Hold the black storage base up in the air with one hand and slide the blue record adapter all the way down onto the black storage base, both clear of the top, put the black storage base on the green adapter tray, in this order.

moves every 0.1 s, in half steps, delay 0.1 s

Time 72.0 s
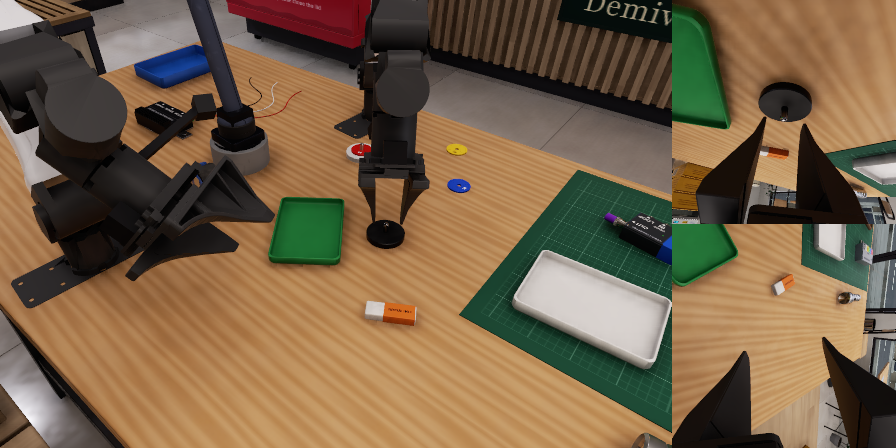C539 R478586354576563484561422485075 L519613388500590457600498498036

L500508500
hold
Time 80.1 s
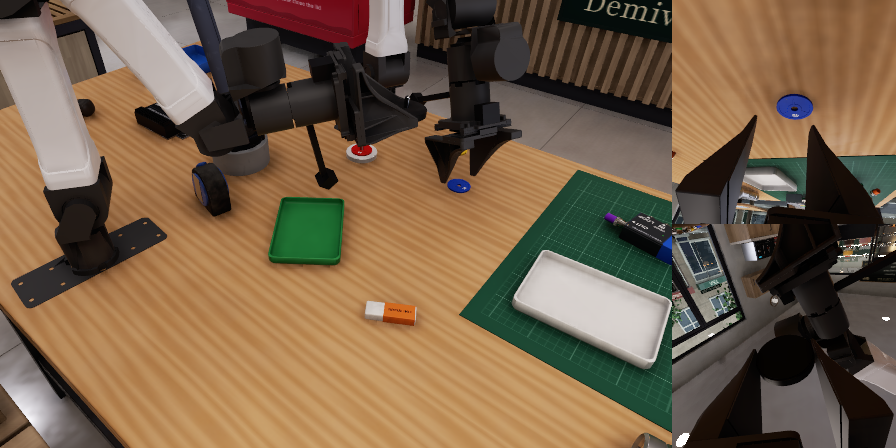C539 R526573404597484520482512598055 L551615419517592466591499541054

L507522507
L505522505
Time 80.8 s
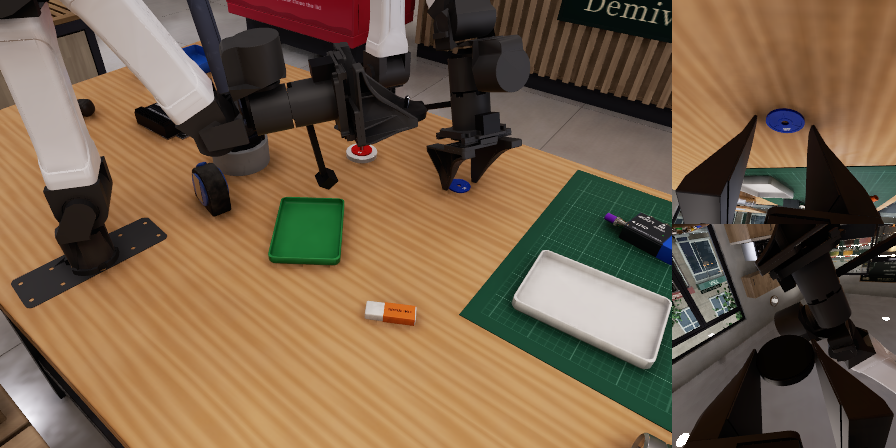C539 R526573404597484520482512598055 L552619420517593466591498541053

hold
hold
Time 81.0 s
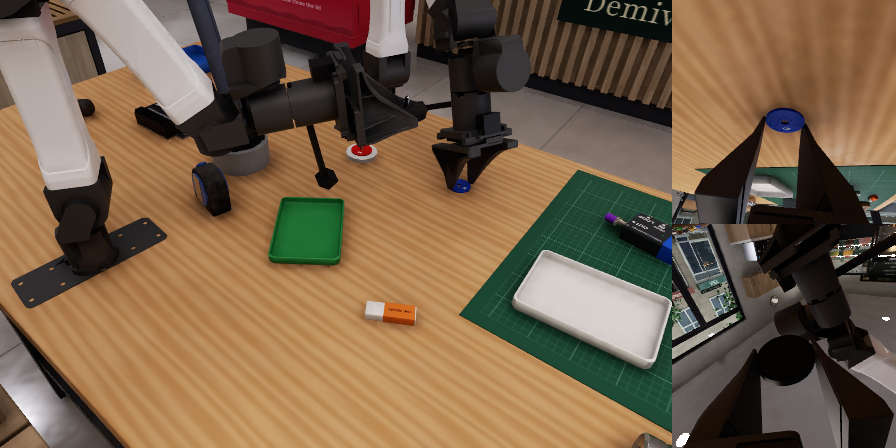C539 R526573404597484520482512598055 L553619420518592466591498541037

L500508502
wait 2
L498496502
L498482502
L500456502500502502500
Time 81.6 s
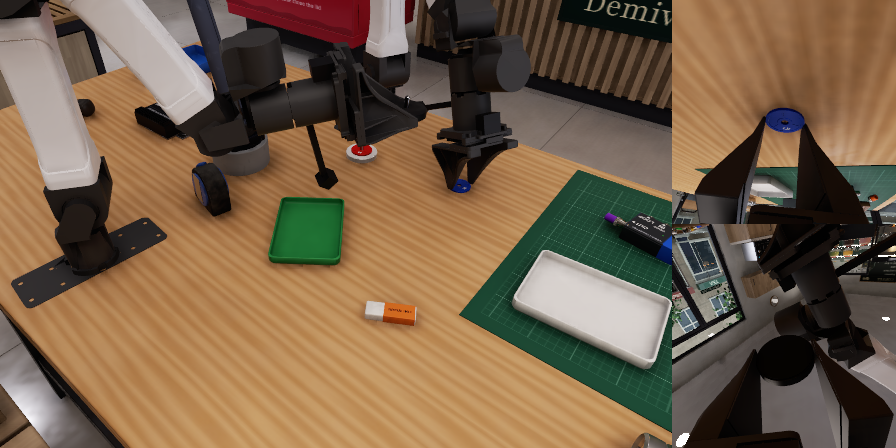C539 R526573404597484520482512598055 L552619420518593466591498541037

L501428494496506501500
L497406490494512501500
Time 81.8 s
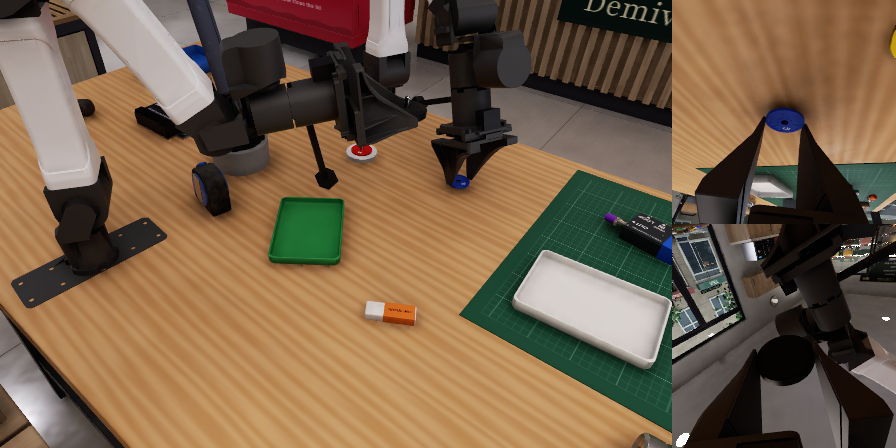C539 R526573404597484520482512598055 L552616421517593468591498541037

L493396491494518501500
L489392494495522503500
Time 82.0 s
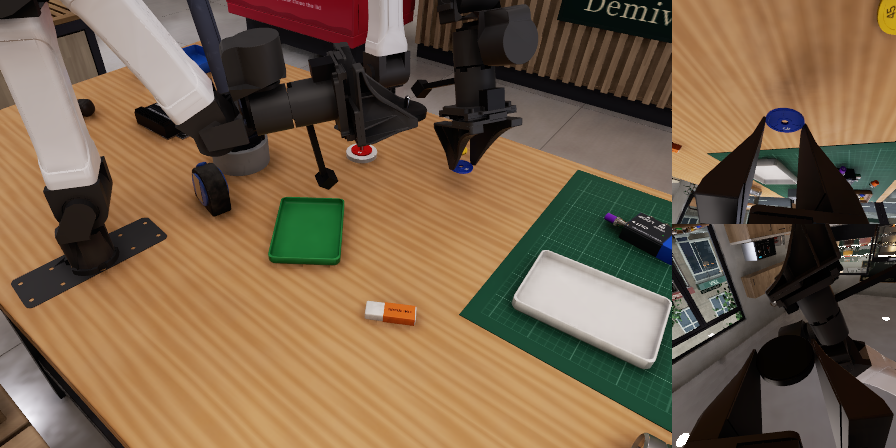C539 R526573404597484520482512598055 L552607419515592465593499538037

L486390496495524505500
L485392494495524505500
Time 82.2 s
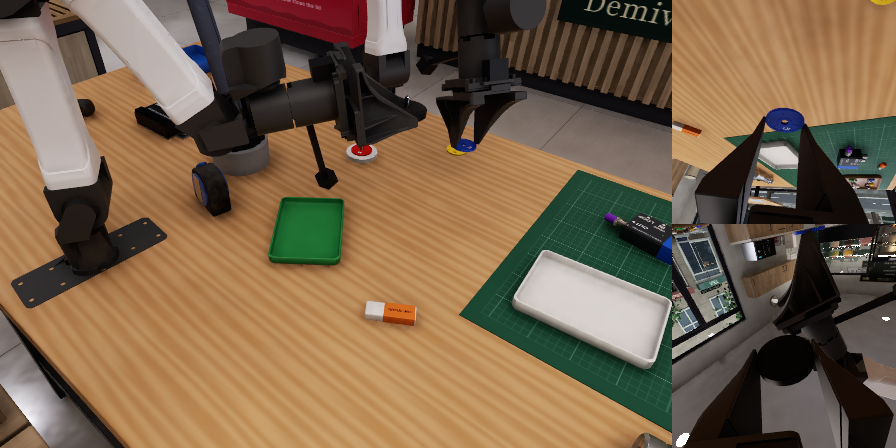C539 R526573404597484520482512598055 L551596419512592462595501530037

L483392490495524503500
L474400484495522503500
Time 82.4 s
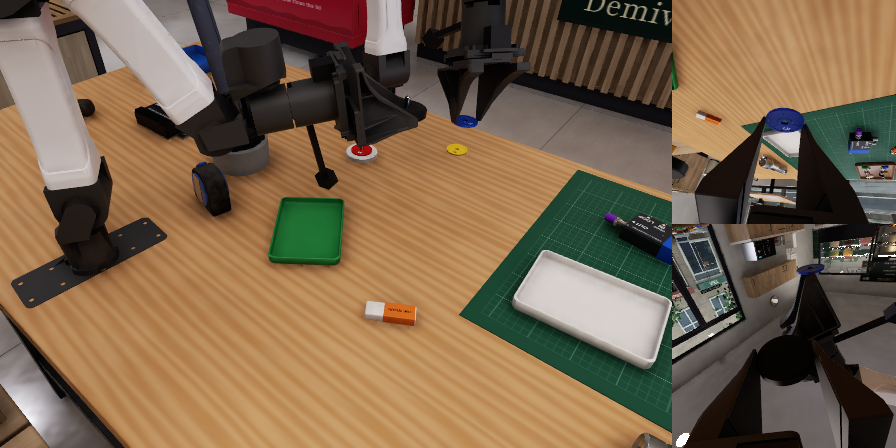C539 R526573404597484520482512598055 L549585418506591460597503522037

L463412477495520503500
L448436468497514504500
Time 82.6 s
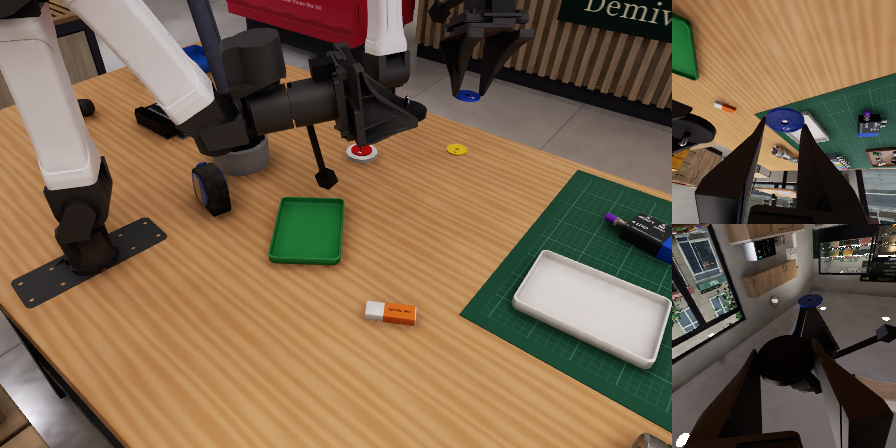C539 R526573404597484520482512598055 L548575416503591458599504515037

L439458461500510502500
L429478456500506502500
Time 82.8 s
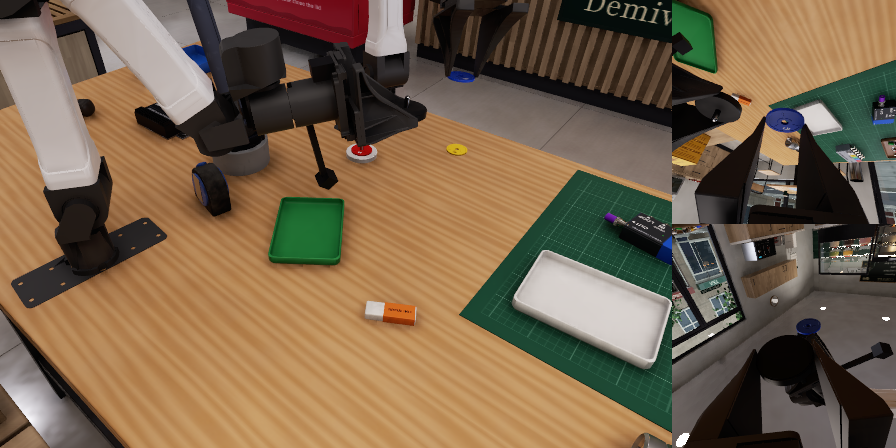C539 R526573404597484520482512598055 L543568413499590456599505509037

L428492453
L437504459
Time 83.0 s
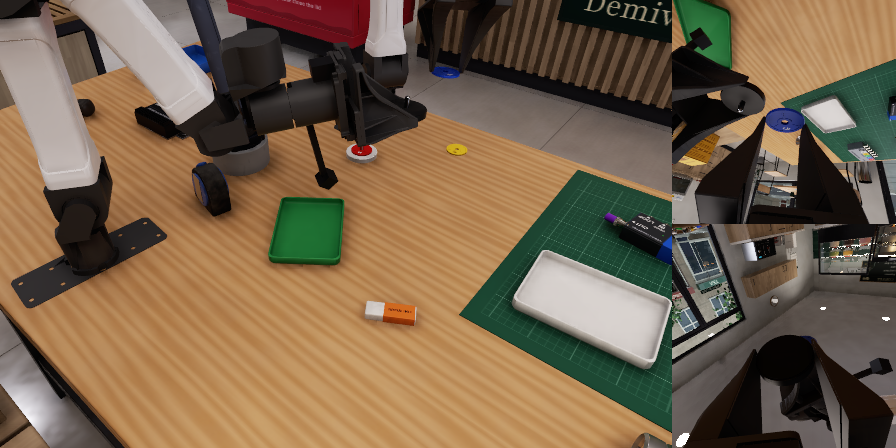C539 R526573404597484520482512598055 L536566409498590456600506507037

L448510466
L467512477
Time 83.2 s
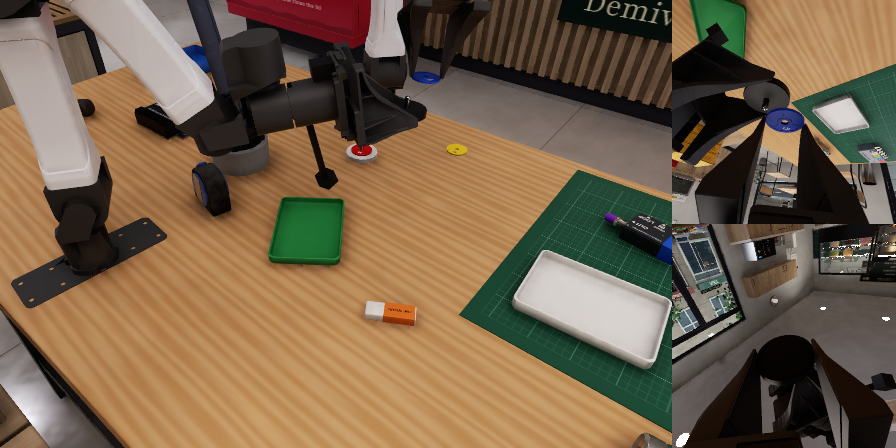C539 R526573404597484520482512598055 L530566405497590457600506507037

L484512486
hold
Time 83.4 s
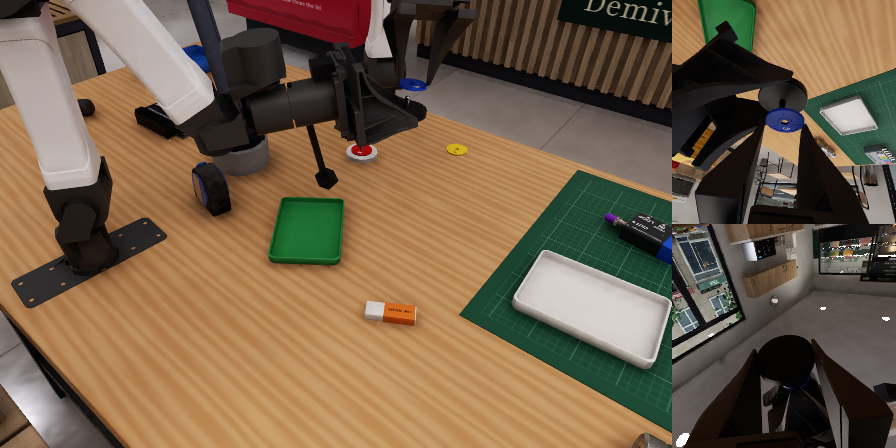C539 R526573404597484520482512598055 L526567402497590456600506507037

L498506498
hold
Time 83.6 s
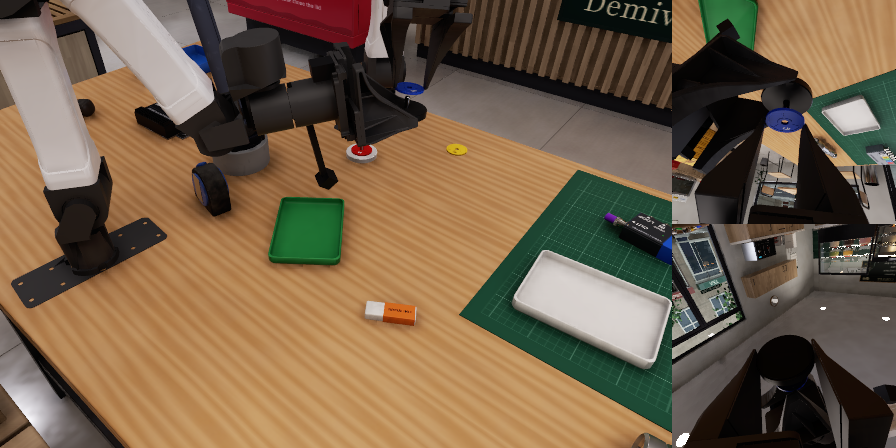C539 R526573404597484520482512598055 L525568401497590456600506506037

hold
L500506500
L498508498
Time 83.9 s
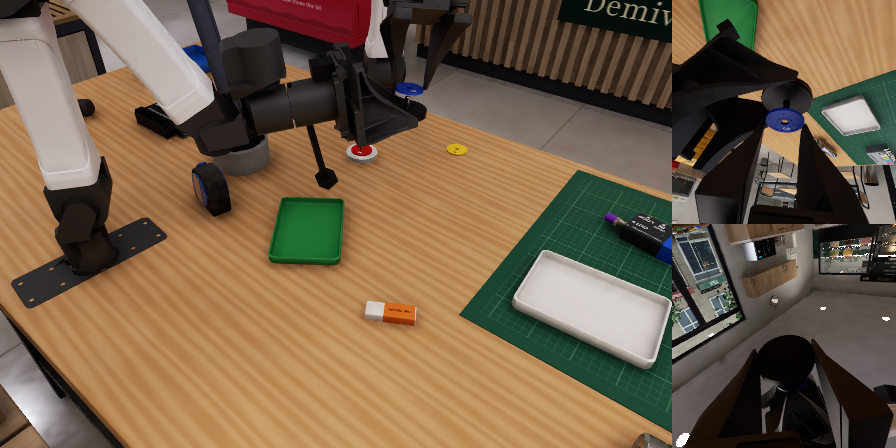C539 R526573404597484520482512598055 L525568401497590456600506506037

L498510498
L500510498
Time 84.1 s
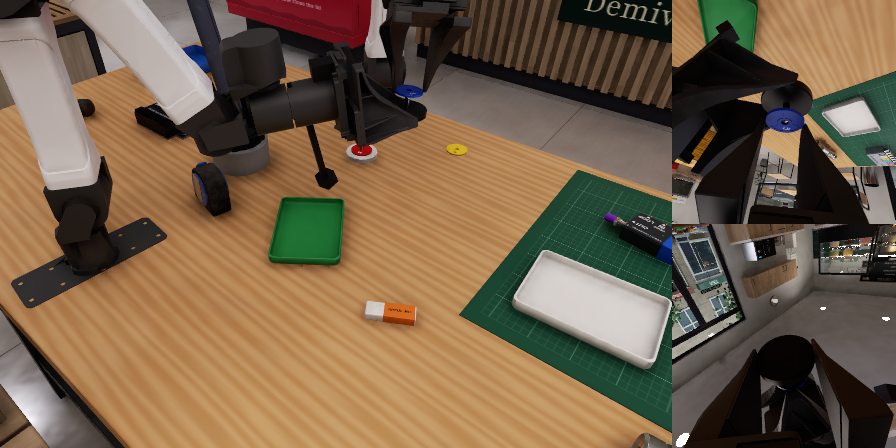C539 R526573404597484520482512598055 L525569401497590456600506506037

L500512500
L498510500498500498500
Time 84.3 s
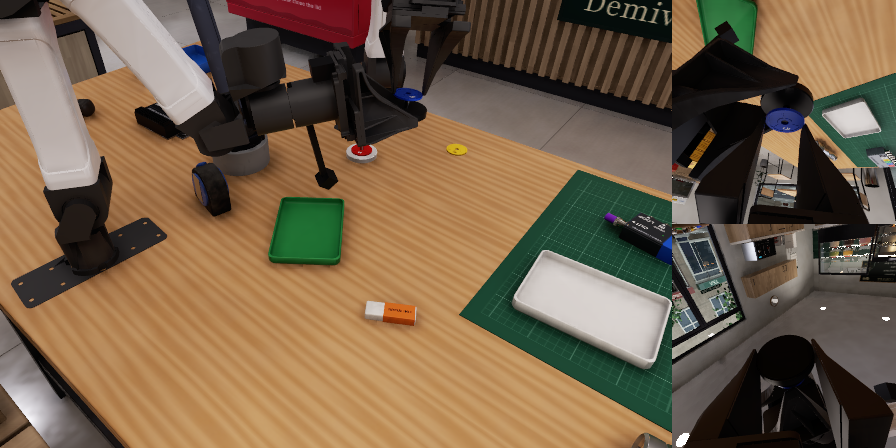C539 R526573404597484520482512598055 L525570401497590457600506506037

hold
L500502500
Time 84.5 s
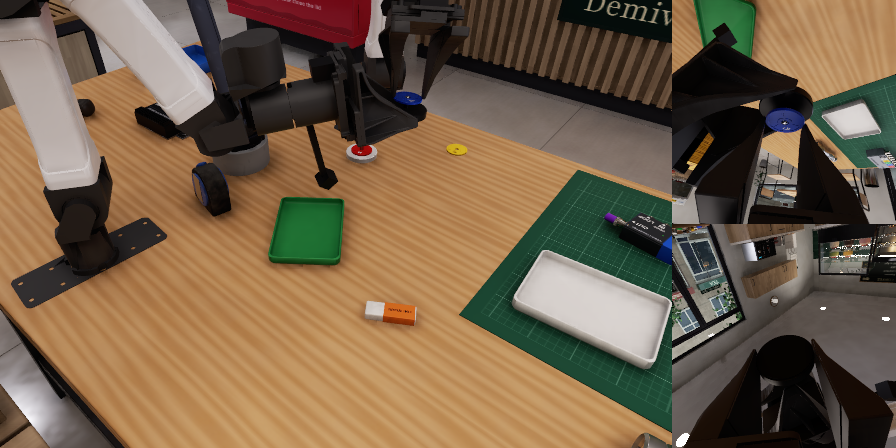C539 R526574404597484520482512598055 L525571401498590457600506506037

hold
hold
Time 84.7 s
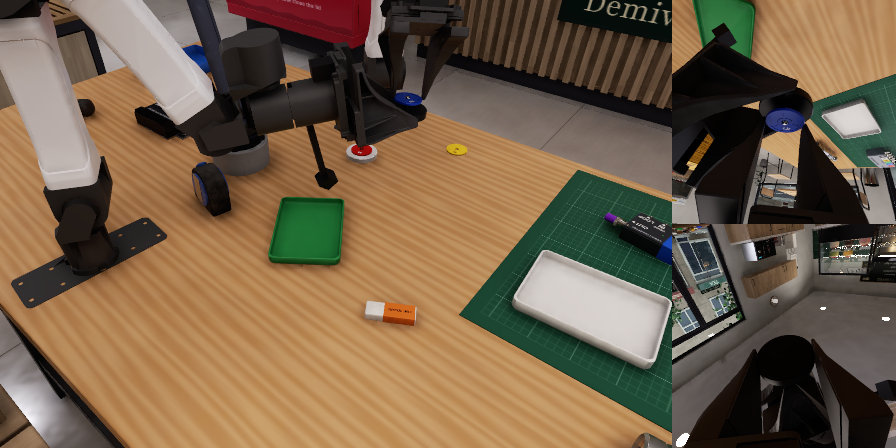C539 R526574404597484520482512598055 L525571401498590456600505506037

hold
L500502500
L500504500
L498506498
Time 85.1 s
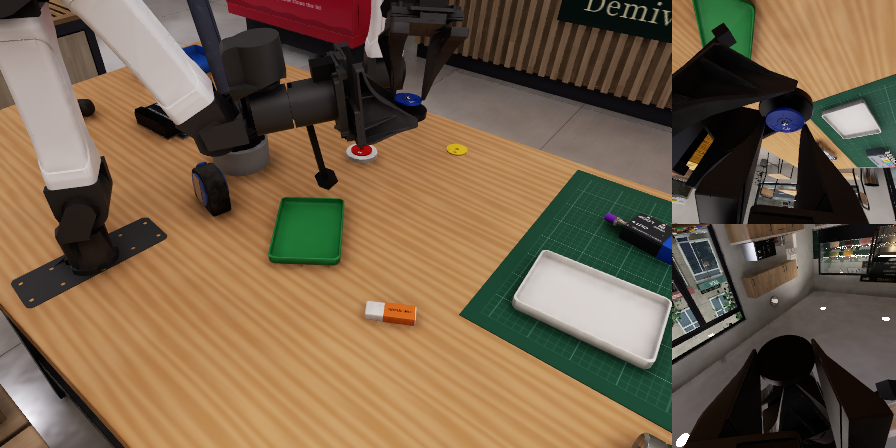C539 R526574404597484520482512598055 L525571401498590456600506506037

L498508498
L500512500
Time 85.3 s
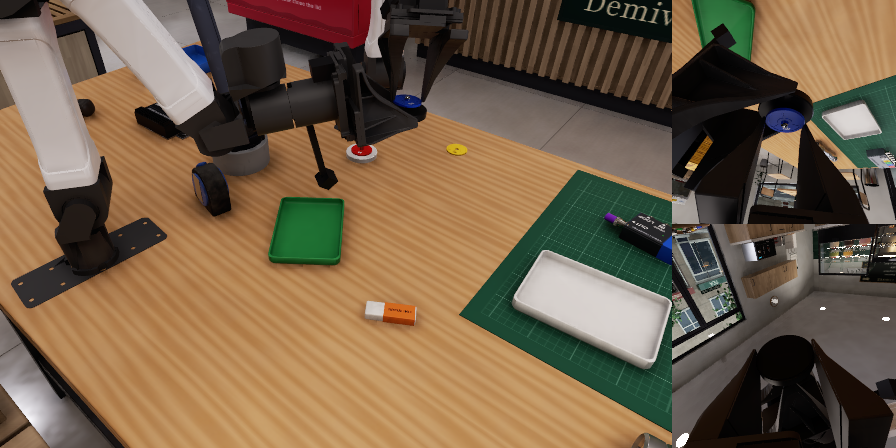C539 R526574404597484520482512598055 L525572401498590456600506506037

L500512500
L498510498
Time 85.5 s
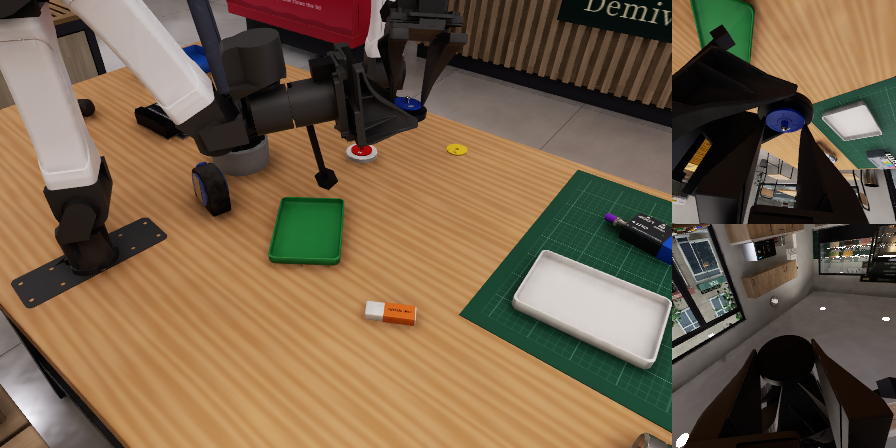C539 R526574404597484520482512598055 L525573401498590456600506506037

L500508498
hold
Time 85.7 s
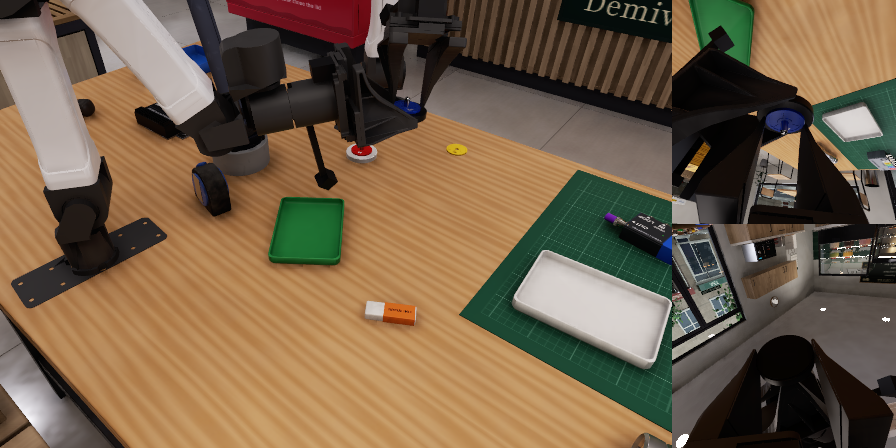C539 R526574404597485520482512598055 L524574401498590456600506506037

hold
hold
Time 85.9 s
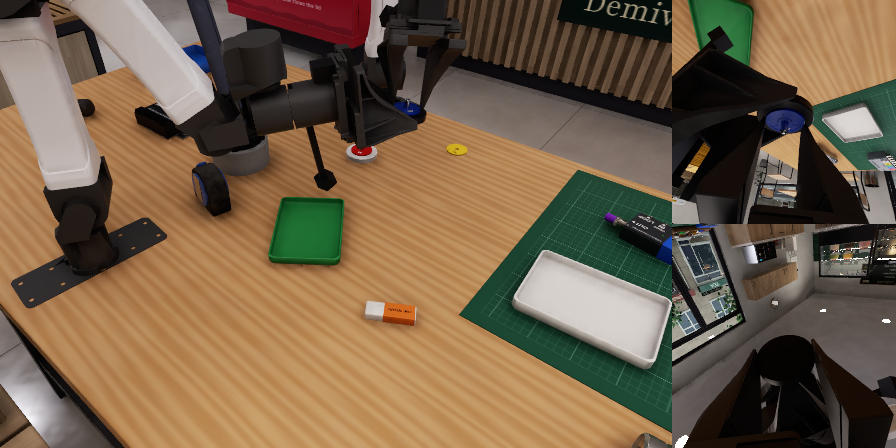C539 R526574404597486520482512598055 L525574401498590456600506506037

L500500500500500500510
L500496500500500500507
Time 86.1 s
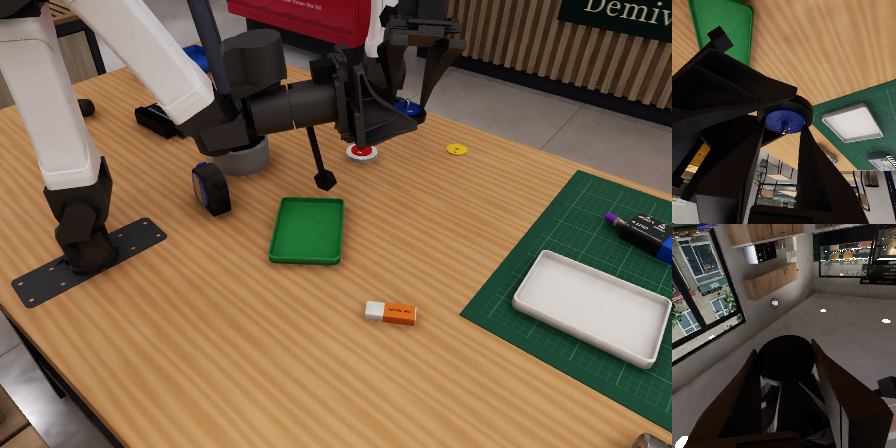C539 R526574404597486520482512598055 L525574401498590456600506506039

L500490502
L499486504
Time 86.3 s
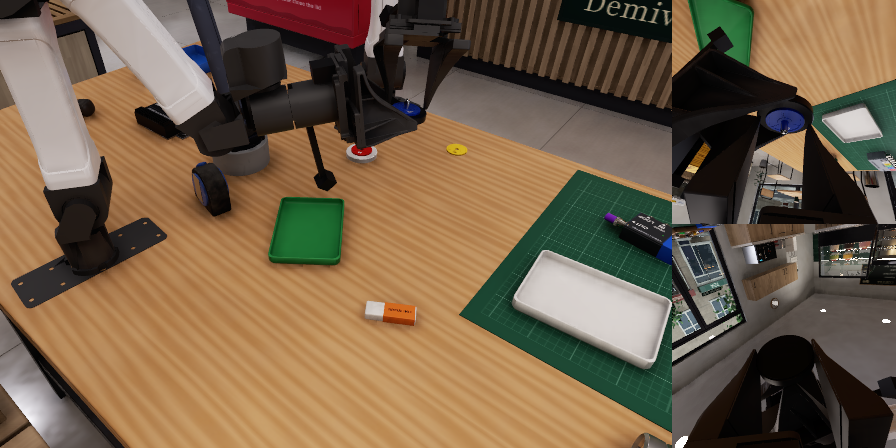C539 R526575404597486520482512598055 L525574401498590457600506507044

L500490502
L502494502
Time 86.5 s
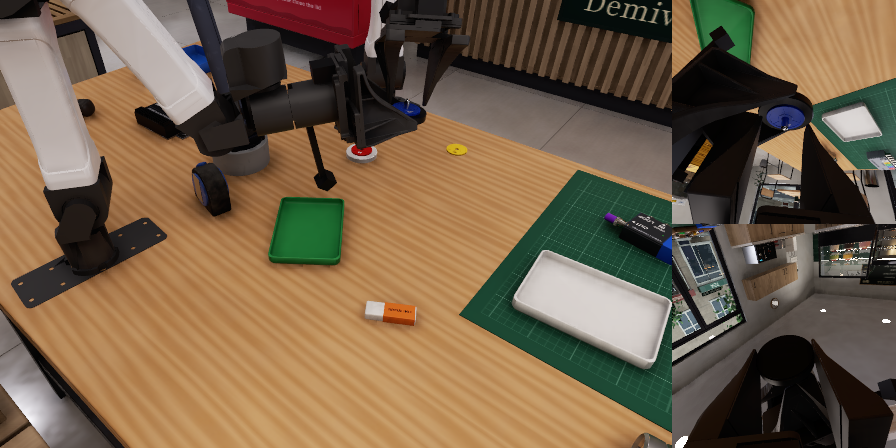C539 R526575404597486520482512598055 L525573402498590457600506506044

hold
hold
L500496500498500500460
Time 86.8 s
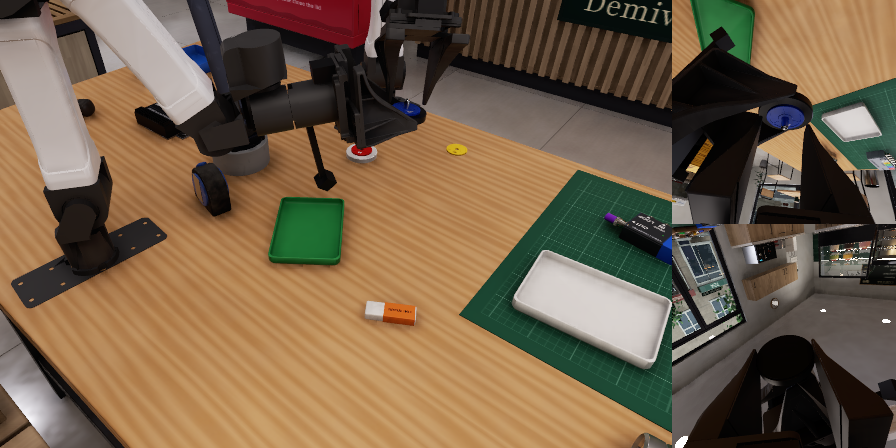C539 R526575404597486520482512598055 L525573402498590457600506506044

L500496500498500500460
L502498500500500500472
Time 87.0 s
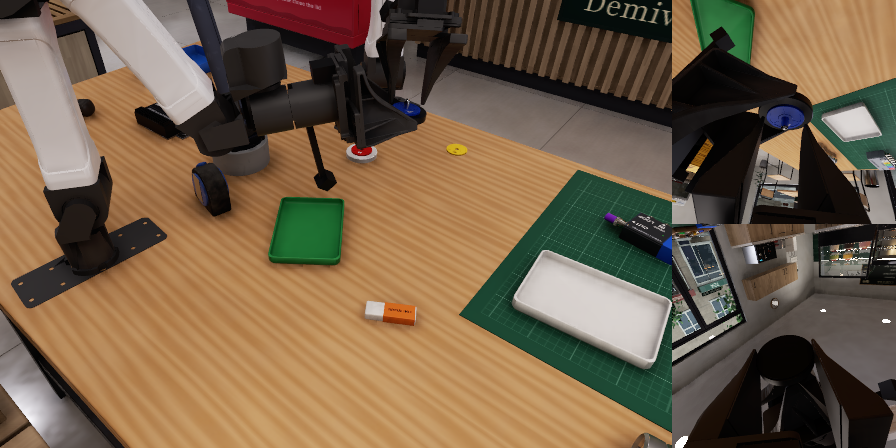C539 R526575404597486520482512598055 L525573402498590457600506506028

L498498500500500500500
hold
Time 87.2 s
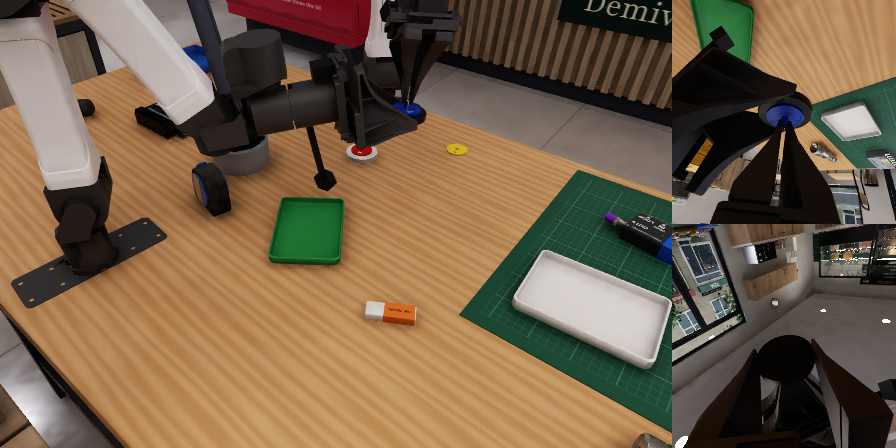C539 R526575404597486520482512598055 L525573402498590456600505507006

hold
R502486502501500494520
L500498500
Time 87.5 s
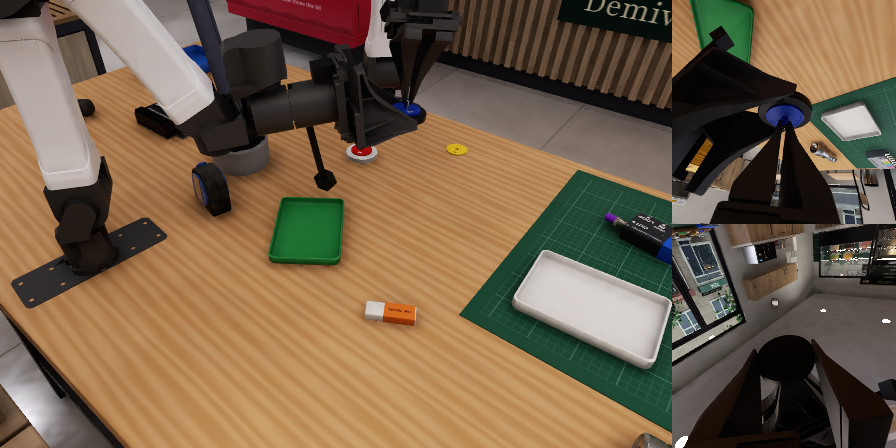C539 R526575404597486520482512598055 L525573402498590456600505506006

hold
hold
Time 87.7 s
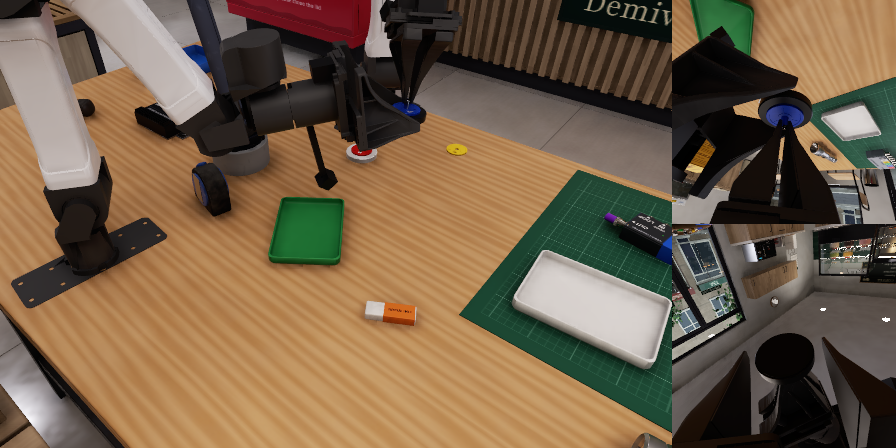C539 R526574404597485520482512598075 L525573402498590456600505506006

R494490501
R482490497
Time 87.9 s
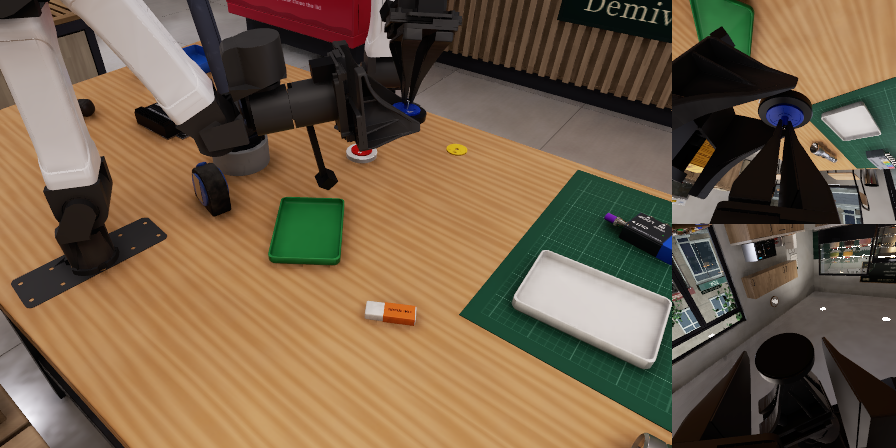C539 R526574404597485520482512598075 L525573402498590456600505506006

R462490487
R443492474502504500500
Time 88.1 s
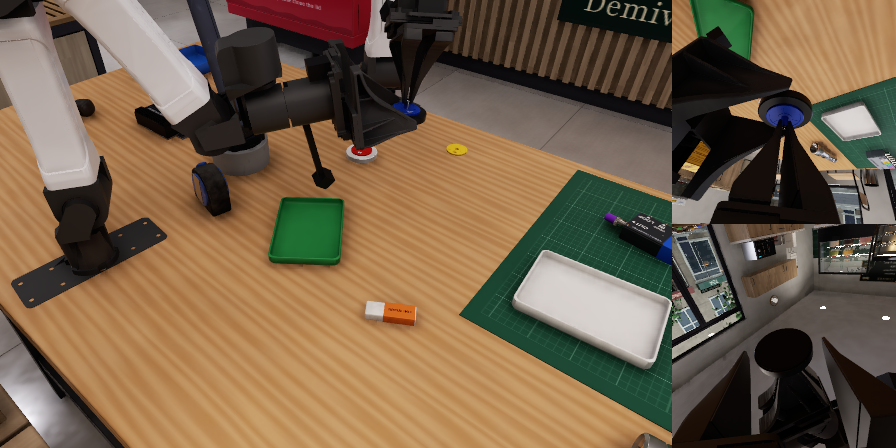C539 R523573404597484520482512598075 L525573402498590456600505506006

R438492453504510503500 L496504499500502500500
R448496424505520505500 L488514496500504498500
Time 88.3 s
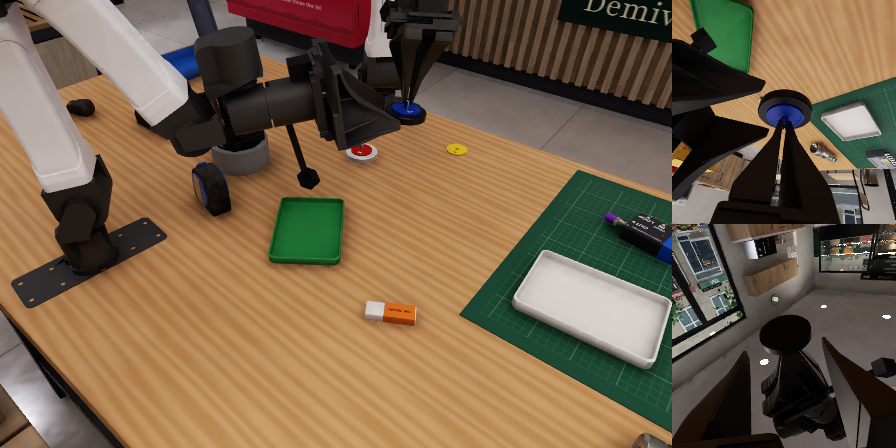C539 R517572401597484518483511598075 L525573402498590456600505506006

R462500400505526507500 L475534492500510498500
R471504387507530509500 L460554486501516496500
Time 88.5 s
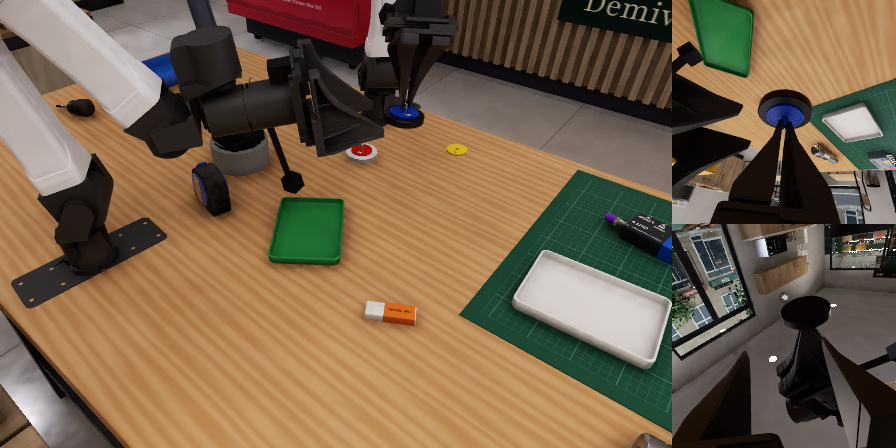C539 R513571393598485511491509599075 L523575402498590457600504505006

R476502382507534509500 L448568481501520494500
R477502378509534509500 L441574478501524494500
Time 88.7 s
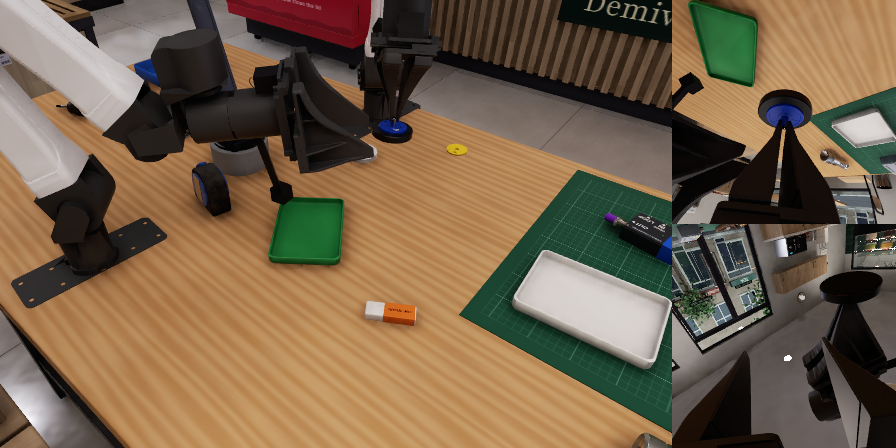C539 R511571381599487500501507600075 L519581401497591458600503499006

R477500376509534509500 L439572477501524494500
R479500378509534509500 L439566477501522494500
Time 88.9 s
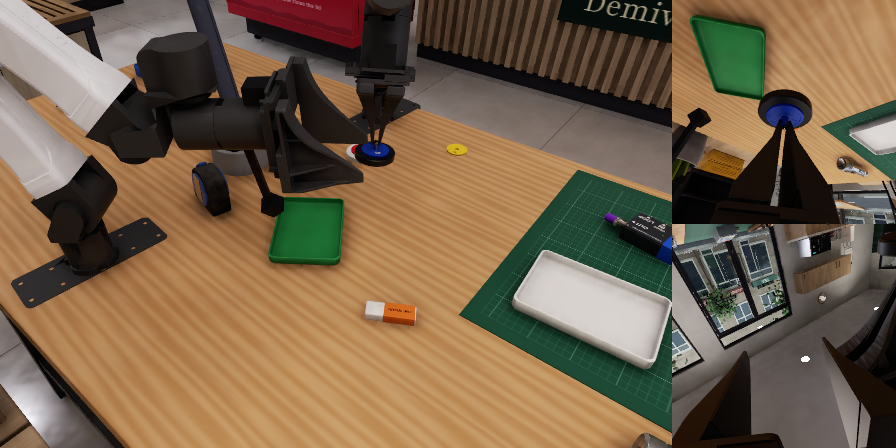C539 R508571369599491488513505599075 L513588398495591459600501490006

R479496380507534507500 L435558477501522494500
R480494386507532507500 L435550477501520496500
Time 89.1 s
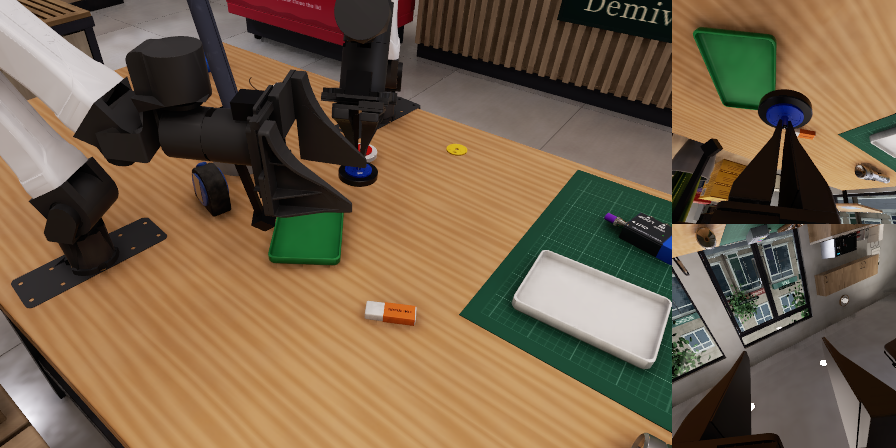C539 R506572357597495476525503597075 L507595396494592460599499483006

R483494403507526505500 L435542477501518496500
R489494432505518505500 L438536479501518496500
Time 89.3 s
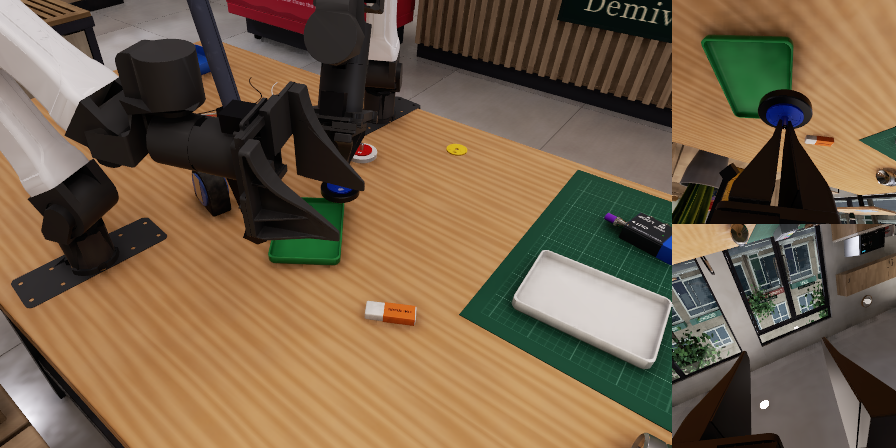C539 R504571345594498465535501594075 L500600394492592461597498476006

R494498459502512502500 L446528480501516496500
R497500479 L458518482500510498500
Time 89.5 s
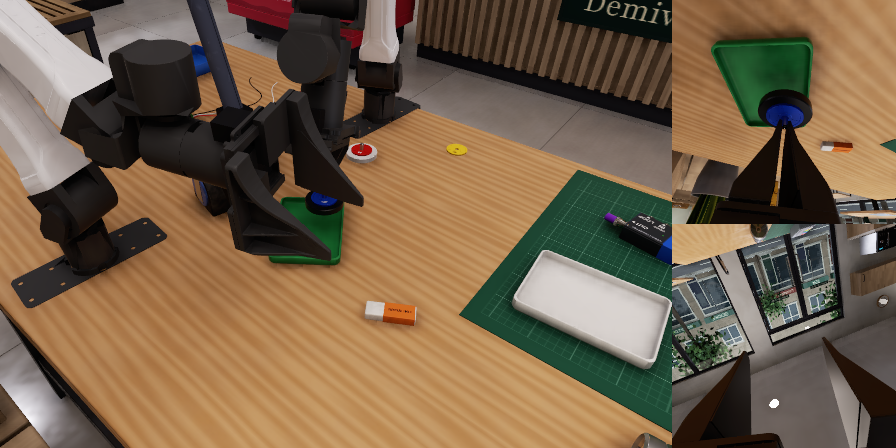C539 R503571340592500460540500592075 L495604393492593463596497471006

R499500494 L474508484498506498500
hold
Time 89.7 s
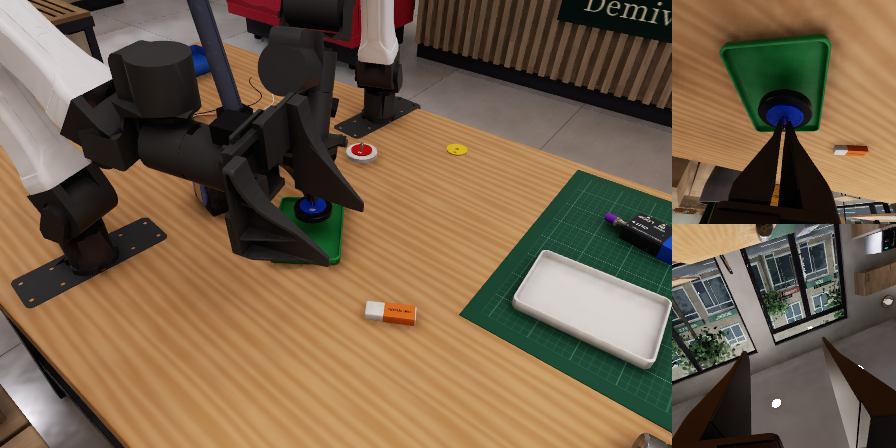C539 R503571338591500459541500591075 L491605392491593464595496468006

R500498498
hold
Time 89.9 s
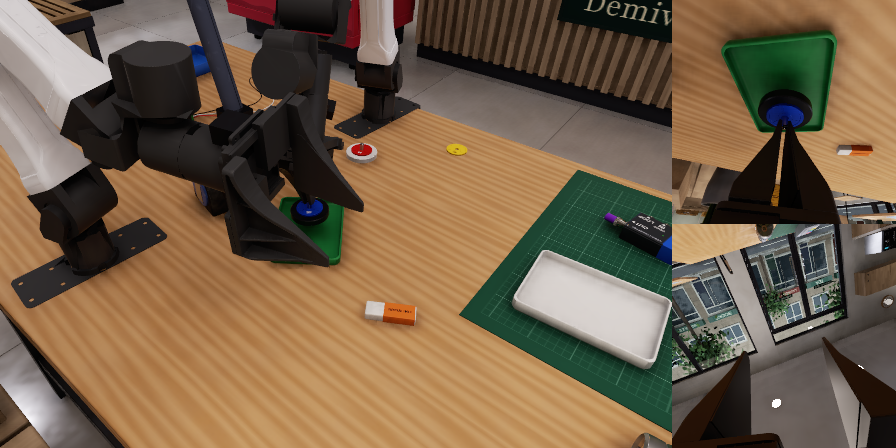C539 R503571338591500459541500591075 L491606391492593464594496467006

L497496494
L497500492
L495506489
L494514487
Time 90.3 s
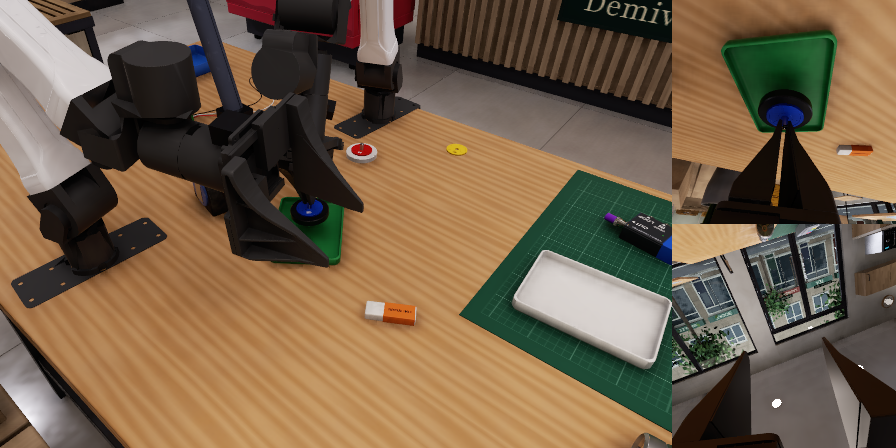C539 R503571338591500459541500591075 L491606391492593464594496467006

L496522485498500502500
L496528487
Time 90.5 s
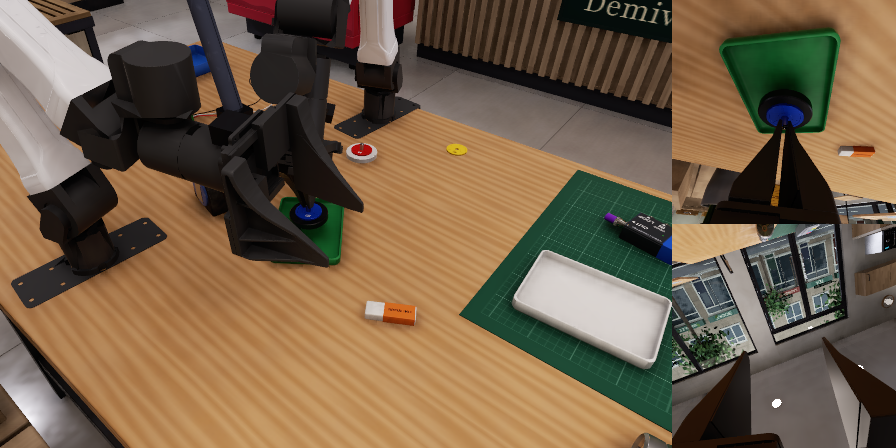C539 R503571338591500459541500591075 L490607390492593464594496467006

L497528494
L499522496
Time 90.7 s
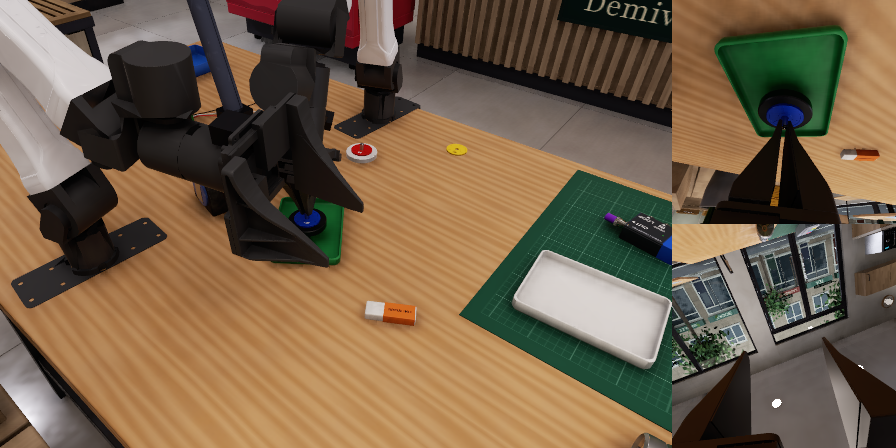C539 R503571338591500459541500591075 L490610389491593464594496467006

L499514496
hold
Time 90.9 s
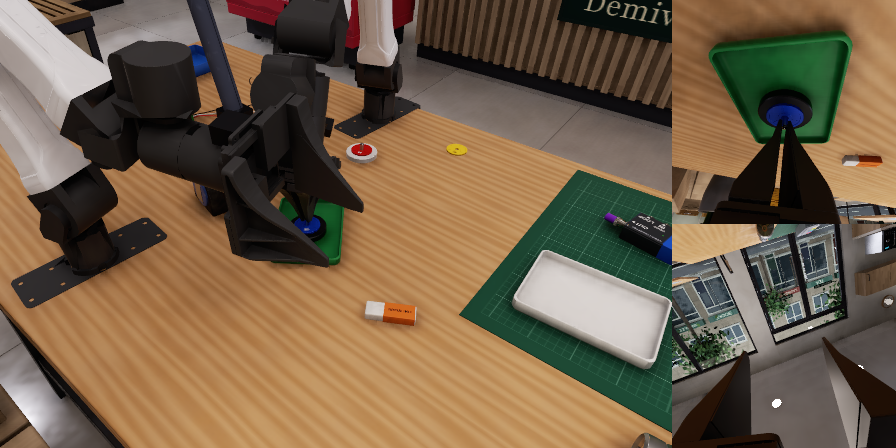C539 R503571338591500459541500591075 L490612389491593464594496467006

L500508498
hold
